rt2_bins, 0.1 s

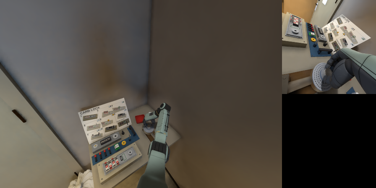R 702 -141 968, 0 0 -100, 31 95 0, 23, tips 20 35 148, 31 77 149, 8 77 149, -13 52 67. Base. Camera 119 -9 1711, 84 -8 -54, -10 -100 0

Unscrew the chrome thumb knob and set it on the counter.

0 128 128 128 128 128 126 235 129 124 129 128 131 129 128 130 129 128 128 128 128 128 128
